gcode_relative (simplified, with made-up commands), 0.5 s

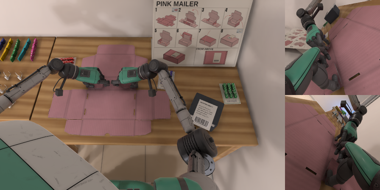R 584 -53 14, 16 24 -96, -4 97 24, 33, tips 16 14 108, 16 80 107, 6 44 75, -10 41 66, -21 39 60. L 587 60 10, 16 -22 -96, 5 97 -22, 31, tips 16 -15 107, 16 -79 107, 6 -44 75, -10 -41 66, -21 -39 60. Base. Camera 110 -143 781, 49 0 -87, 0 -100 0

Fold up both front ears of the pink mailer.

T1 G91 G1 X-102.4 Y-42.7 Z23.0 A0.0 B5.8 C-0.2 S31.0
T1 M100 (thumb) -1.1 3.4 0.8
T1 M100 (index) 0.0 -1.3 0.0
T2 G91 G1 X-101.4 Y44.4 Z24.1 A-0.1 B5.7 C-0.1 S30.6
T2 M100 (thumb) -1.2 -2.9 -0.5
